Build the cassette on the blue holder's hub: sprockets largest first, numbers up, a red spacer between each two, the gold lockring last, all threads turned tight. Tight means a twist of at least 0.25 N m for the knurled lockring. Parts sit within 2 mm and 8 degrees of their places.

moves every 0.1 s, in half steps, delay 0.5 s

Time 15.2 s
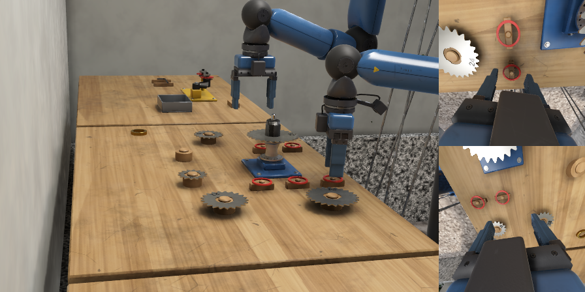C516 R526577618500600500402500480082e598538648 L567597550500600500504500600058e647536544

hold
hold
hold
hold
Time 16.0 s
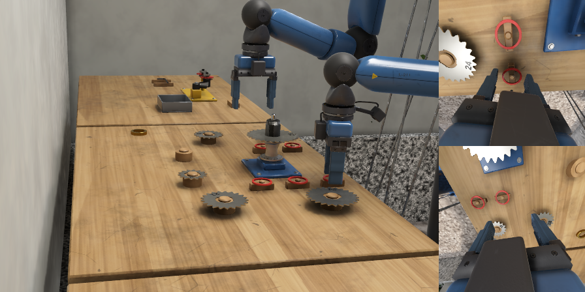C516 R526577618500600500402500480082e598538648 L567601550500600500504500600058e647537544

hold
L500484500
L496464503
L478440519500500502500
L457420537
L435408555502500502500
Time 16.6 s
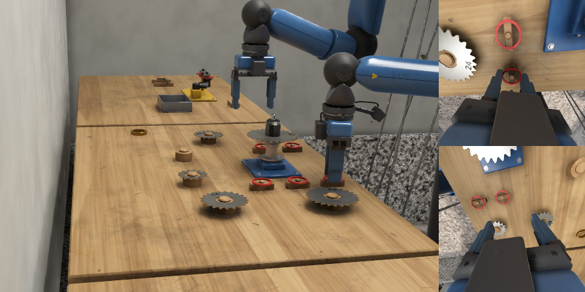C516 R527577618500600500402500480082e598538648 L567601550500600500504500600040e647537544

L417406569502500504500
L410416576502500504500
L412434574503500504500
L428474560502500500500
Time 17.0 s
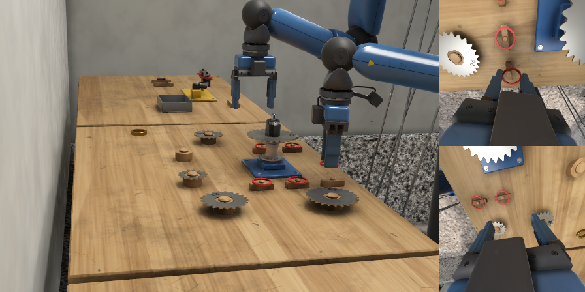C516 R527577618500600500402500480082e598538648 L562588554499600500504501600040e642537544

L448510546500500496500
L471524525498500496500
L491520507498500496500
L500510500
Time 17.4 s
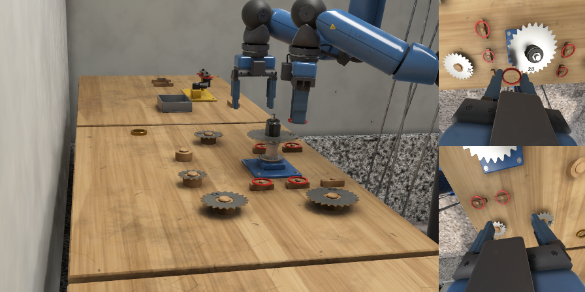C516 R526578618500600500402500480082e598538648 L546571568496600500504500600040e624538547

hold
hold
hold
hold
